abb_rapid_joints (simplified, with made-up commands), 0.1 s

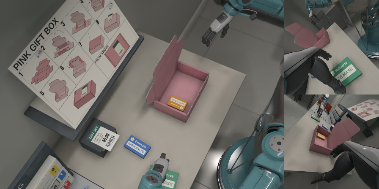R joints 36 48 -13 118 79 -82 -23, 463 -228 150, 5 8 -100, 48 87 10, 69, tips 15 5 124, 21 89 125, 4 89 125. L joints 85 86 -95 100 125 -57 -80, 402 393 71, 1 -1 -100, -22 97 -1, 96, tips 15 12 123, 21 -106 124, 4 -105 125. Torso joints 241. Base. Camera 218 701 1377, 28 -39 -88, -87 -49 -7
T_ROB_R: MoveAbsJ [35.6,48.2,-13.3,118.2,78.8,-81.6,-23.1], v10, fine, tool0;
T_ROB_R: g_MoveTo 69.4;
T_ROB_R: Set_thumb [14.7,4.8,124.3];
T_ROB_R: Set_index [21.2,89.1,125.4];
T_ROB_R: Set_middle [3.9,89.3,125.3];
T_ROB_L: MoveAbsJ [85.4,86.2,-95.4,100.4,124.6,-56.9,-80.5], v10, fine, tool0;
T_ROB_L: g_MoveTo 96.0;
T_ROB_L: Set_thumb [14.7,11.8,123.0];
T_ROB_L: Set_index [21.4,-105.5,124.2];
T_ROB_L: Set_middle [4.3,-105.4,125.4];
Set_torso [240.7];
Set_base [0.0,0.0,0.0];

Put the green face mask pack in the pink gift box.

T_ROB_R: MoveAbsJ [35.7,48.2,-13.3,118.1,78.8,-81.6,-23.2], v10, fine, tool0;
T_ROB_R: g_MoveTo 70.0;
T_ROB_R: Set_thumb [14.9,4.4,124.3];
T_ROB_R: Set_index [21.1,89.4,125.4];
T_ROB_R: Set_middle [3.9,89.5,125.3];
T_ROB_L: MoveAbsJ [83.7,84.8,-96.1,99.0,124.6,-55.5,-82.1], v80, fine, tool0;
T_ROB_L: g_MoveTo 95.9;
T_ROB_L: Set_thumb [14.7,10.8,124.0];
T_ROB_L: Set_index [21.4,-103.5,125.2];
T_ROB_L: Set_middle [4.3,-104.4,125.4];
